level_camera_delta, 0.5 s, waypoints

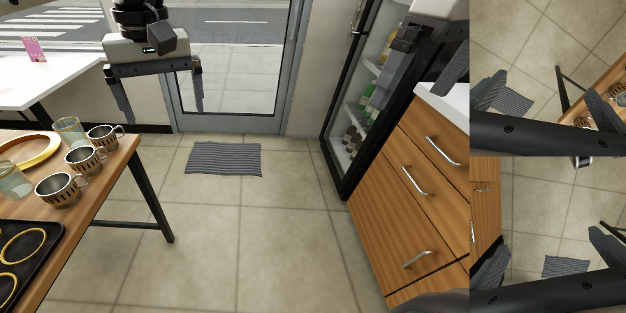R 255 134 277, 0 100 0, -95 0 -32, 110. L -124 191 325, 0 100 0, -95 0 -32, 110. Base. Head -19 43. Camera 445, 0 68 73, 100 0 0

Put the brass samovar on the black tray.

R499500500500500500500 L499500499 B574512687
